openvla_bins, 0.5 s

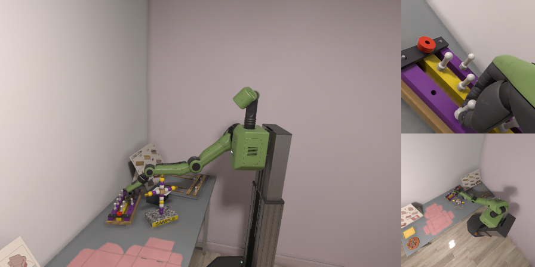R -426 421 1510, -8 96 26, -95 0 -31, 0, tips 15 37 124, 17 57 125, 7 45 63, -11 43 56. Base. Camera 895, 6 -96 -26

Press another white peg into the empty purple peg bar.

128 137 130 129 130 129 0 128 128 128 128 128 128 128 128 128 128 128 128 128 128 128
